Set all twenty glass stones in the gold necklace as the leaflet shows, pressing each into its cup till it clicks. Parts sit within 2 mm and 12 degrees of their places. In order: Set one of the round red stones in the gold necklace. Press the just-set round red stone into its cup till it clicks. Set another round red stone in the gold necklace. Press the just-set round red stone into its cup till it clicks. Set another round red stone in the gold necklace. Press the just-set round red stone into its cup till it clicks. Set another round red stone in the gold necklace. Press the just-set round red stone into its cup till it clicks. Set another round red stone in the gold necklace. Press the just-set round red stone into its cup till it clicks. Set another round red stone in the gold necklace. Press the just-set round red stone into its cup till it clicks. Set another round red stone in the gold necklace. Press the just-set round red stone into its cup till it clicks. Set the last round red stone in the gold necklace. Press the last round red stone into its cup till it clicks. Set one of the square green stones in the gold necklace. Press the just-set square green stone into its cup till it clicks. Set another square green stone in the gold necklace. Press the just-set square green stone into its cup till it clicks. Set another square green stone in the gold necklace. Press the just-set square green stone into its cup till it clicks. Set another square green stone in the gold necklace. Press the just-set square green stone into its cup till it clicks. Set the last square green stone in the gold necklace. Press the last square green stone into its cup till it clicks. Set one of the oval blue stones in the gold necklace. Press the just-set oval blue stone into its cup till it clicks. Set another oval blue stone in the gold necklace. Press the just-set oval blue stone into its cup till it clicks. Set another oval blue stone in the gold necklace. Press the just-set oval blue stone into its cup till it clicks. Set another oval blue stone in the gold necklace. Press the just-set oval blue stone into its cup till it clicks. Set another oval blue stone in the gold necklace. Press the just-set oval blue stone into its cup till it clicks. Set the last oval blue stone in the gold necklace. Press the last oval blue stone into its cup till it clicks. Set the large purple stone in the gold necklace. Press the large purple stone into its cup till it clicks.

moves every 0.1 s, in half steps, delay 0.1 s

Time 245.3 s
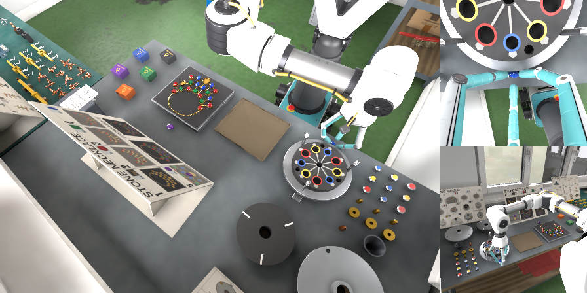C562 R579660337500600500471500596020t500483700i515508700m486508700e498583375

Rt500500499i499500499m505497500
Rm505497500
Rm505497500
Rm505497500
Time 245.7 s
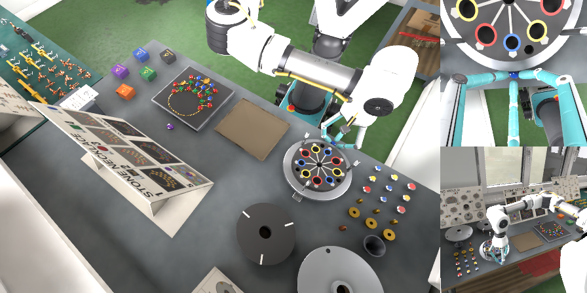C562 R579660337500600500471500596016t500483699i514509700m492504700e498583375

Rt500499501i500499500m505497500
Rt500503499i495496498m504498498
Rt500504499
Rt500505499i494496498m503498498
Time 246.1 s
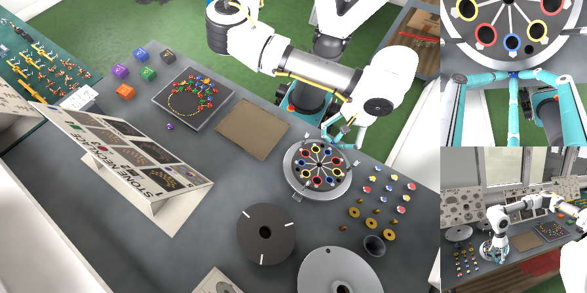C562 R579660337500600500471500596011t500483699i513508699m497501699e498583375

hold
hold
Rt500503499
Ri496497499
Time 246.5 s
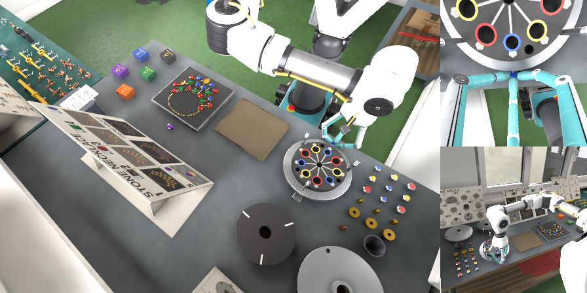C562 R579660337500600500471500596007t500485699i511507699m498500698e498583375

hold
hold
hold
R502496503
R503496508i497497499
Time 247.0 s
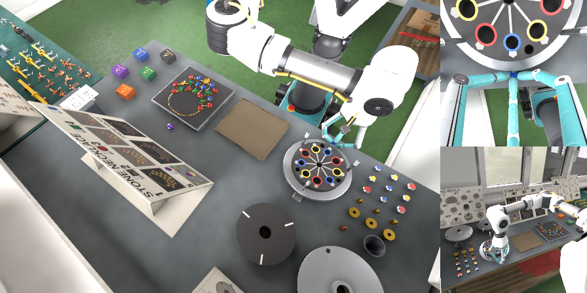C562 R579660337500600500471500596007t500486699i511508699m498500698e498583375

R503496510
Ri497497499
hold
R502498503
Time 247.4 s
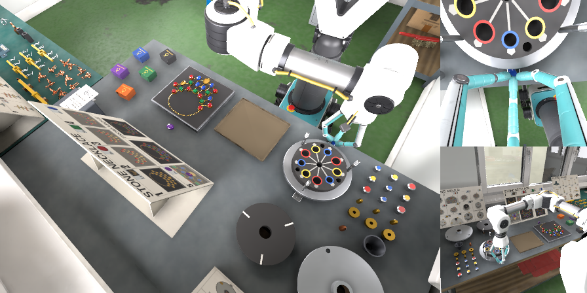C562 R579660338500600500471500596004t500487698i509506698m499500698e498583376

hold
hold
hold
hold
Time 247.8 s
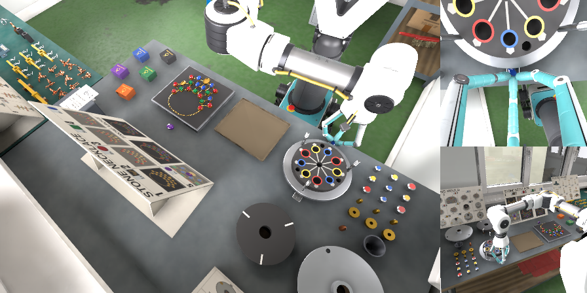C562 R579660339500600500471500596003t500487698i509506698m499500698e498583376

R503500500t500499501i501500500m497502501
Rt500496501i504502501m490507502
Rt500495501i507503501m486509502
R503500500i506503501m488507501
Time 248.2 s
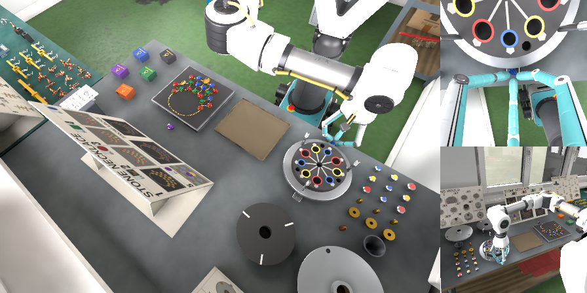C562 R579660339500600500471500596012t500485699i511507699m493504699e498583376

Rt500498500
hold
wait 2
R500498497500498500500t500502499i497498499m504498499
R499500496500496500500t500507498i491495497m509495497
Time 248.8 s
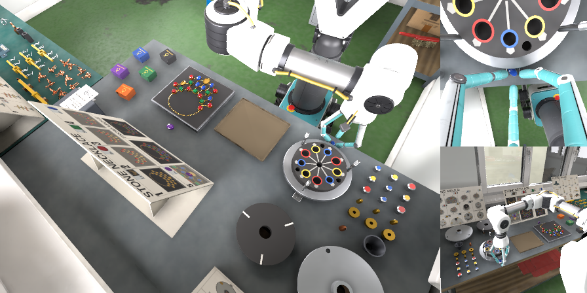C562 R579660339500600500471500596024t500482699i516509700m484509700e498583376

R497500492t500501500i498499499m502499499
R497500492t500503500i495497499m505497499
Rt500497502i505502502m496503502
Ri505502502
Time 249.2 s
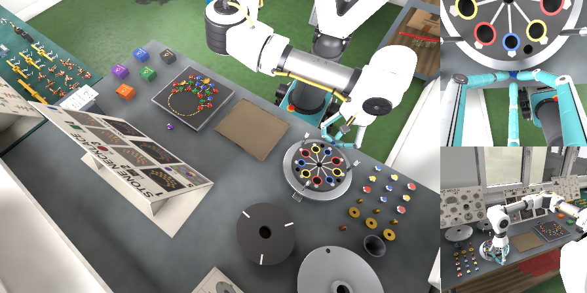C562 R578660338500600500469500595013t500486699i510507698m490505698e498583376

Rt500497501i506502502
Rt500499500i502501500
Ri499500500m499500500
Rt500501500
Rt500504500i497498500m503498500
Rt500506500i495497500m505497500
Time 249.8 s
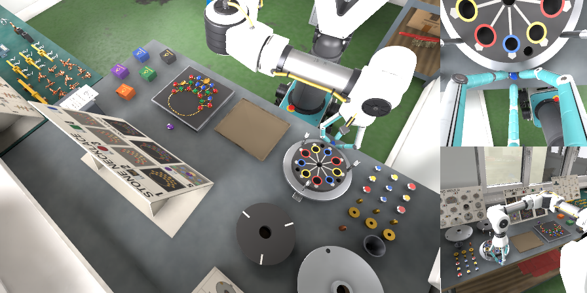C562 R578660337500600500469500595021t500483700i515509700m486508700e498583376

Rt500506500i495497500
Rt500504498i495497498m504498498
Rt500504498i495496497m503498498
Rt500506498i494494497m504497498
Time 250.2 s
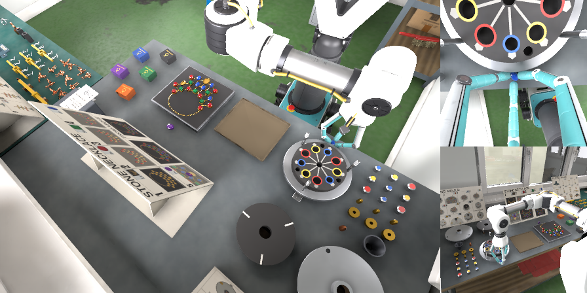C562 R578660337500600500469500595012t500488700i511508700m491505699e498583376

R502498499
hold
hold
Ri495493498m503499499
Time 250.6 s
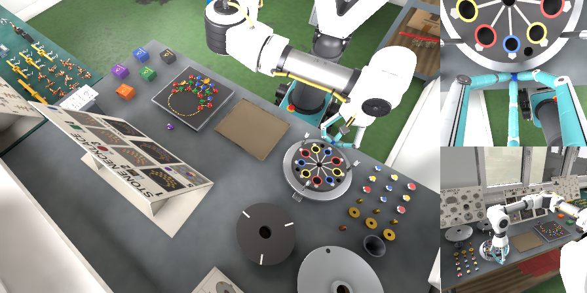C562 R578660337500600500469500595009t500488700i510508699m492504698e498583376

hold
hold
R502496503
R504492505
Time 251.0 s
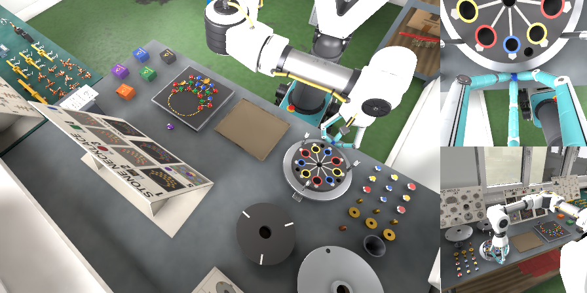C562 R578660337500600500469500595009t500488700i510508699m493504698e498583376

R504484509i496493498m502500500
R506480511
R506484511
R503490508
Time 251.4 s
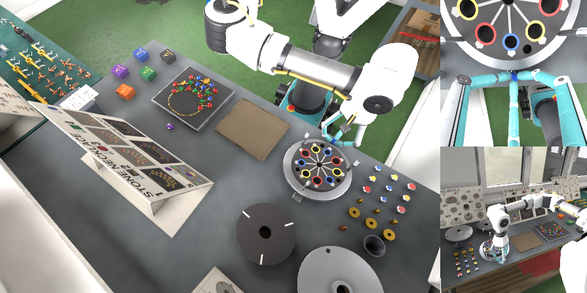C562 R578659338500600500469500595010t500488700i511507700m493505698e498582376

hold
hold
hold
R492486506
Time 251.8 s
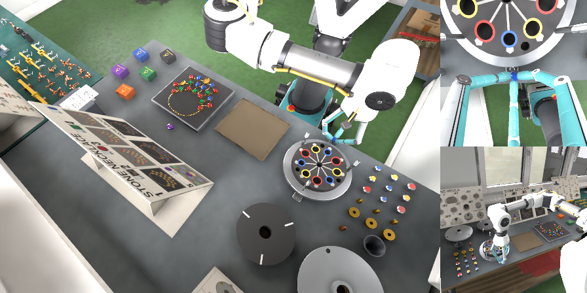C562 R578657339500600500469500595010t500488700i511507700m493505698e498582376

R478474514500504500500
R451464529500506500500
R427462542500510500500
R403466554501510502500
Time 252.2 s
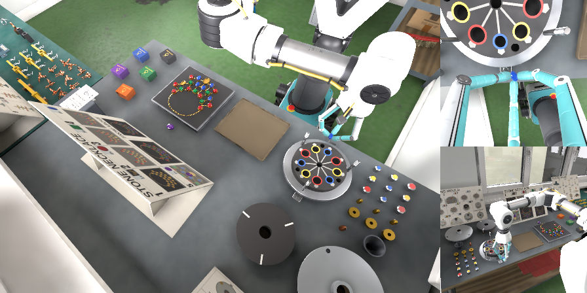C562 R574654341500600500471500596010t500488700i511507700m493505698e494580378

R387470562501512502500
R378476568501512502500e397486599
R375480570501512502500
R375482570501512502500
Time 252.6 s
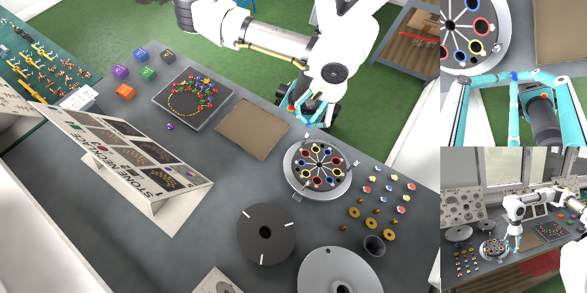C562 R556650350500600500477500597010t500488700i511507700m493505698e480578390

R375486570501512502500
R375488570501512502500
R375490570501512502500
R375490570501512502500
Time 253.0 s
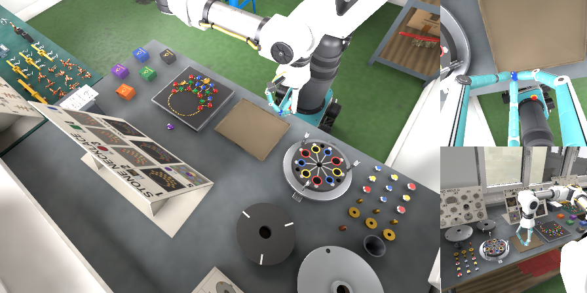C562 R536648361500600499483501599010t500488700i511507700m493505698e464577409

R375492570501512502500e439502653
R375494570501512502500
R375494570500512500500
R375496570500512500500
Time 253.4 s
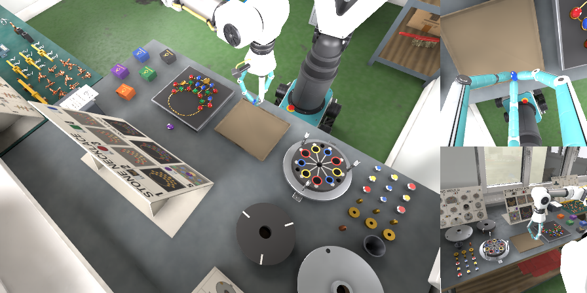C562 R516647372500600499490500599010t500488700i511507700m493505698e454578432

R374496569501512502500
R374498571501512502500
R372500570501512502500
R374502571501512502500
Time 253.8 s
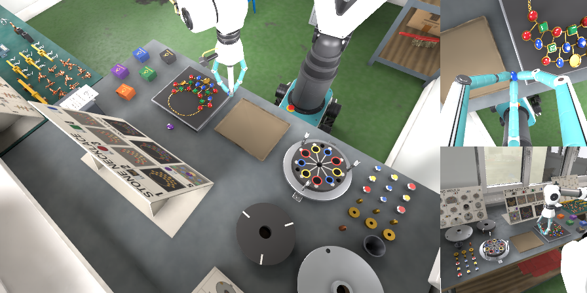C562 R495647382500600499496501600010t500488700i511507700m493505698e450580456

R374502569501512502500
R375504570501512502500
R377506569501512502500
R380508567501510502500
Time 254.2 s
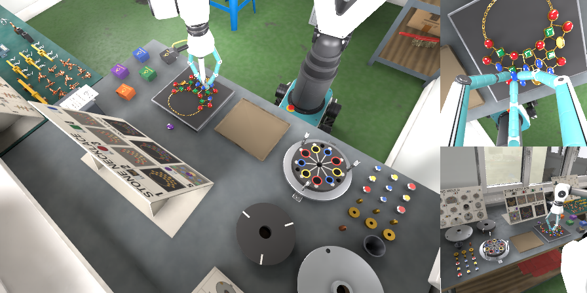C562 R475647393500600500503500600010t500488700i511507700m493505698e451582476

R389512562501510502500
R411516551501510502500
R434518539
R462514523500506503500
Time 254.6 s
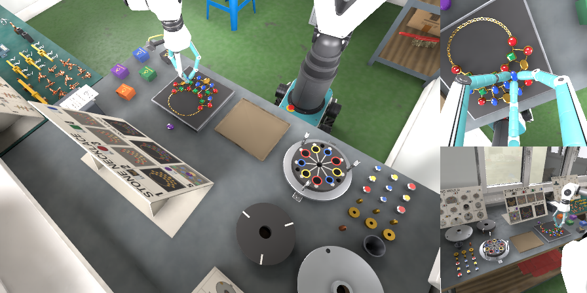C562 R458650402500600500508500600010t500488700i511507700m493505698e455583490

hold
hold
R500498500
hold
hold
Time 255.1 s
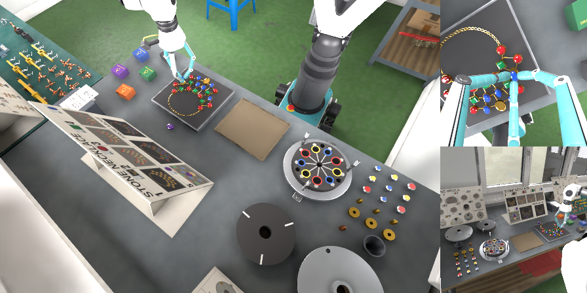C562 R454652404499600500510500599010t500488700i511507700m493505698e456584493

hold
hold
R504496499
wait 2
R504508502499496498500
R505518504500494497500
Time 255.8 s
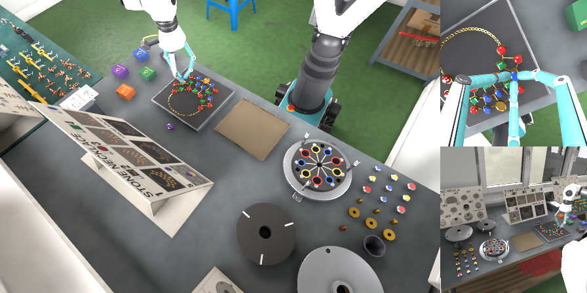C562 R454652404499600500510500599010t500488700i511507700m493505698e456584493

R504524505
R504522502
hold
hold
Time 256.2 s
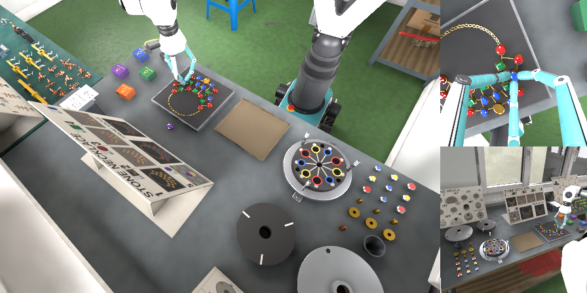C562 R455655404500600500508500600010t500488700i511507700m493505698e456584493

hold
hold
hold
R503494500498510501500
R502490499498520501500
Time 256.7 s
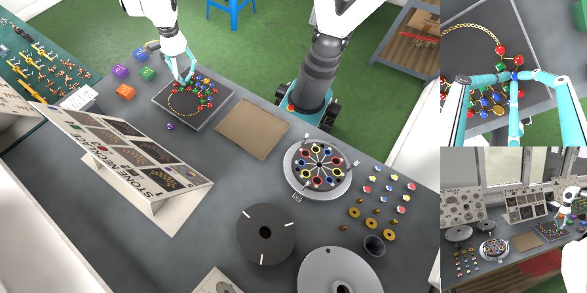C562 R455656404500600500508500600010t500489700i511507700m493505698e456584493

R500490500500528500500
R500492500500530500500
R500498500500522500500
R502504499
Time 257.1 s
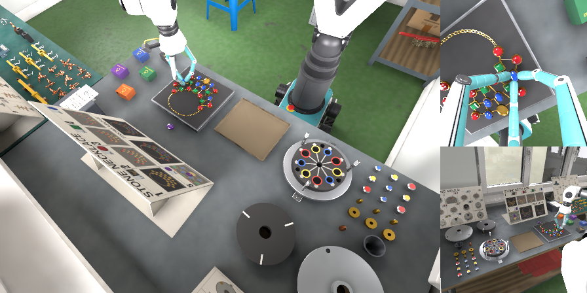C562 R454655404500600500519500598010t500489700i511507700m493505698e456584494

hold
R503502500500502500500
hold
hold
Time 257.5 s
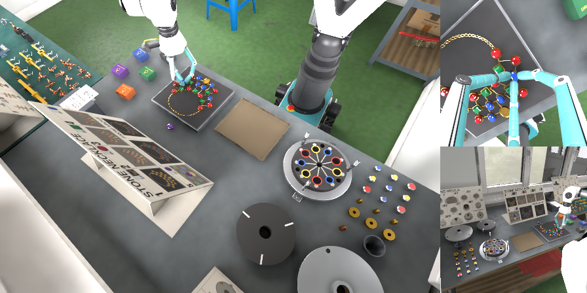C562 R454656404500600500525500597010t500489700i511507700m493505698e456584493

hold
Rt500502499i498497499m501499499
Rt500499500i500500501m500500501
Ri501500500m499501500
Rt500499500i501500500m498501500
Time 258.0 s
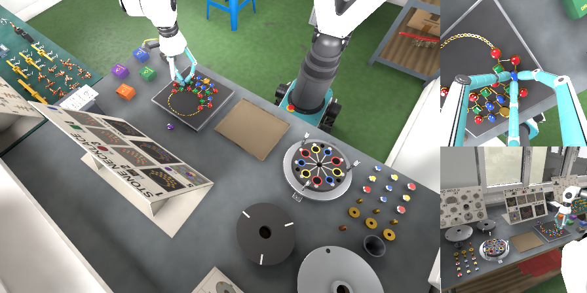C562 R454656404501600500525500597011t500488700i512508700m492505699e456584494

Rt500498500i502501499m498501499
Rm498501500
Rt500498500i501500500m498501500
Ri500499500m498501501
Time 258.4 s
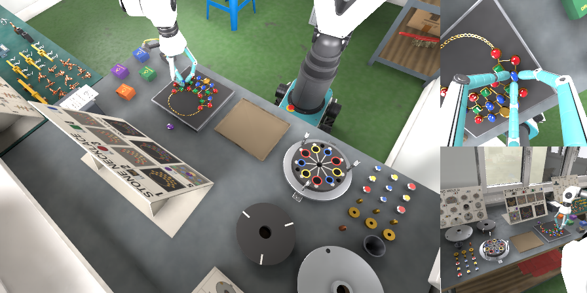C562 R454656404500600500525500597015t500486700i513509700m490506698e456584494

R503492500m498501501
R503482500m498501501
R500476500
R497476500
R494482499m499500500
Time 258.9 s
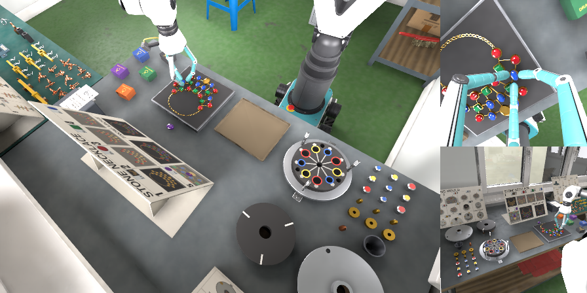C562 R454654404501600500525500597018t500485700i514508700m488508699e456584494

R497490500
hold
hold
Rt500503500i497498500m502499500
R501500502t500505500i495497500m504497500
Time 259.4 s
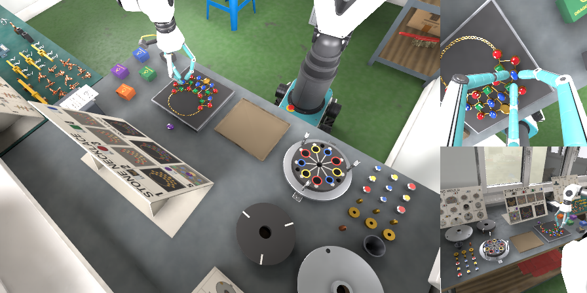C562 R453652404501600500525500597018t500485700i514508700m487508699e456584493

Rt500505500
R501502502t500505500i495497500m504497500
R503508500t500505500i495497500m504498500
R503512500t500505500i495497500m504498500
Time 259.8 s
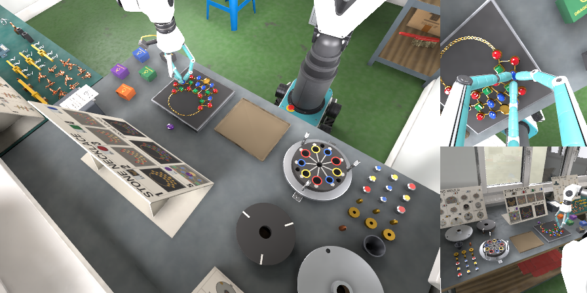C562 R453653404501600500525500597007t500491700i508505700m491505699e456584493

R503510500t500505500i496497500m504498500
Rt500502499i498498499m502499499
Rt500507497i490494495m509495496
hold
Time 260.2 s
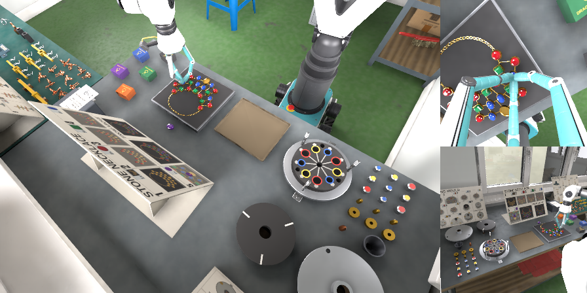C562 R453654404500600500525500597000t500494700i505504700m494504700e456584493

R503502500
hold
R502500499i491494496
R499492488500506500500t500498499i499499498m501499498e494492489
R497480472500512500500t500484500i513506500m488507500
R490472443500520500500t500477501i522512501m479512501
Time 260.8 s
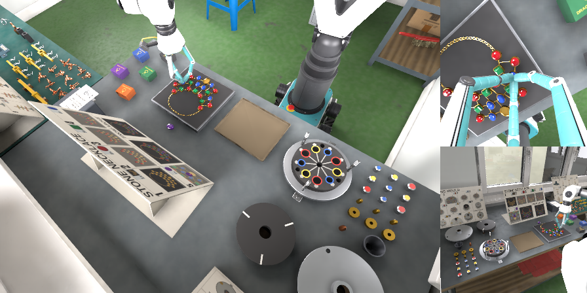C562 R453654404501600500526500596001t500493699i505504699m494504698e456584493

R487468415500526500500t500478501i521512501m480511501
R481476390500530500500i511507500
R477484372501532502500m497502500
R476494363501532502500
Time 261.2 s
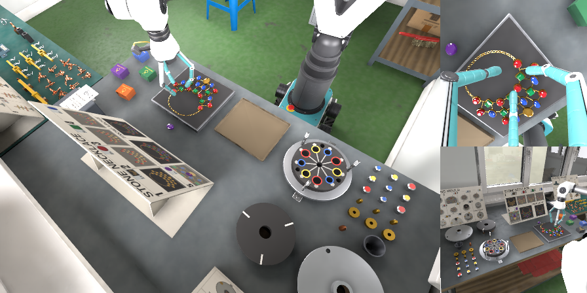C562 R450650390501600500539500592051t500468700i527516700m473515699e453582482

R475502362500532503500
R477512368498532501500e493498370
R478522379498532501500
R484530408498528501500
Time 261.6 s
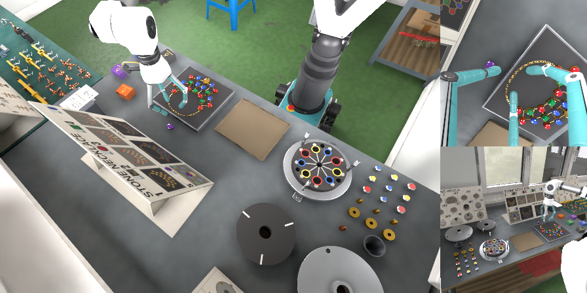C562 R446651369501600501555499584051t500468700i527516700m473516700e450582460

R489534436498524501500
R495526466
R499514486
hold
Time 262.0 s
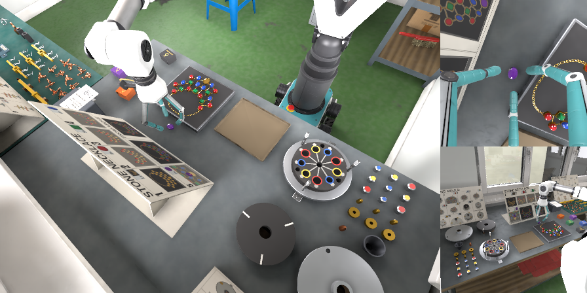C562 R444656359501600501564499576051t500468700i527516700m473516700e450583448

R503500500498502501500
R503498500
hold
R503498500t500503500i498498500m503498500
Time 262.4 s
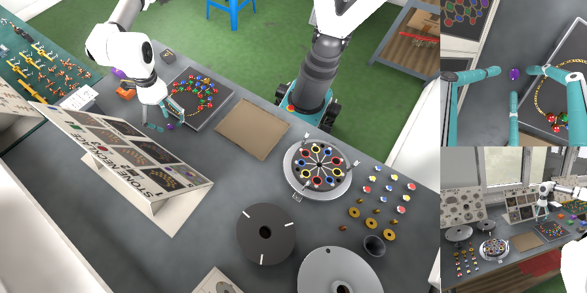C562 R444657358501600500565500576051t500468700i527516700m473516700e450583448

R502510503t500506500i496497500m504497500
R502520503501500502500i496497500m504497500
R501528504t500506500i495498500m504498500
R501524502t500506500i495498500m505498500
R503516500t500506500i495498500m505498500
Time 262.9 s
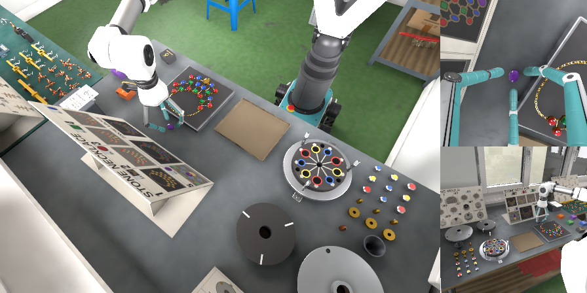C562 R444659359500600500565500576039t500475700i523513700m477513700e450584448

Rt500506500i496497500m504497500
Rt500506500i496497500m504497500
Rt500506500i496497500m504497500
Rt500506500i496497500m504498500
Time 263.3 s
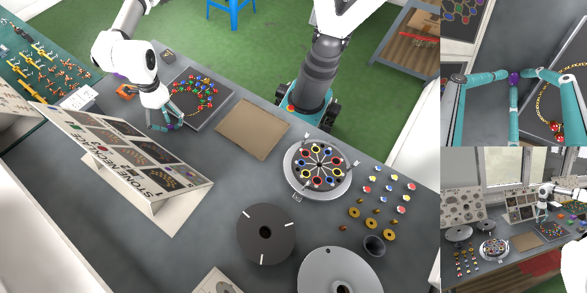C562 R444662359500600500565500576025t500483700i517510700m483510700e450585448

Rt500502500i495497500m505498500
Rt500504498i496498498m504498498
Rt500507497i492496497m507495497
Ri493496497
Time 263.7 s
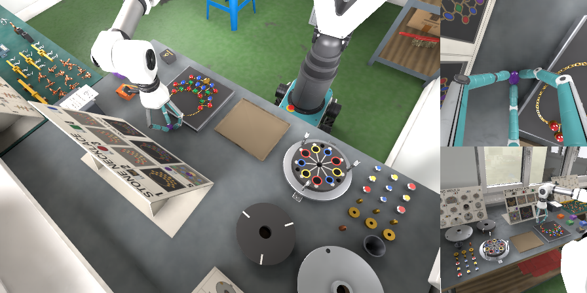C562 R444662359500600500565500576019t500486700i515509700m485509700e450585448

Rt500505498
hold
hold
R503488500t500505499i494496498m506497498
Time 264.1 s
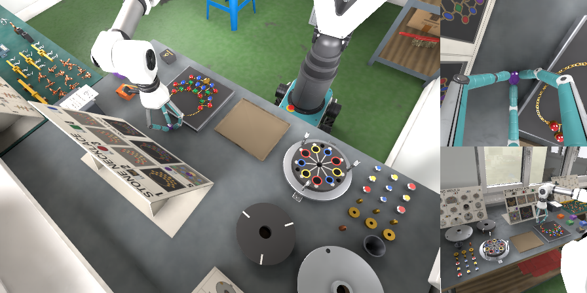C562 R444662359500600500565500576019t500487699i514509699m485508699e450585448

R504480502498498501500t500504499i495496498
R505470504498490501500
R506464508500478500500m505497498
R514456519500468500500i495497498
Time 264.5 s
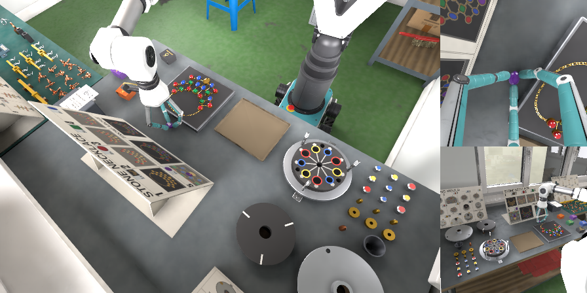C562 R444659359500600500563500577019t500486699i515509699m485509699e450584448

R524452532500458500500t500503499
R537450550500454500500i496497498
R544456562500450500500m504497499
R550464570500448500500
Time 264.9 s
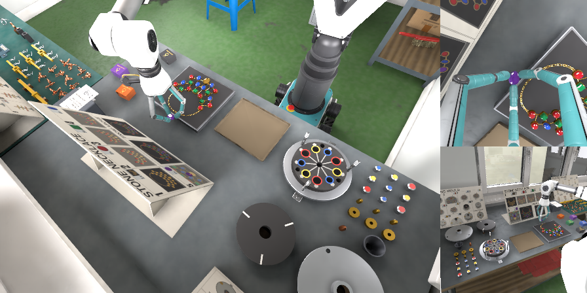C562 R448652364500600500545500589019t500486699i515508699m485508699e450582453

R552470573500446500500
R553476575502446499500i496497499e503496568
R556480575502446499500e505494571
R557486577502448499500
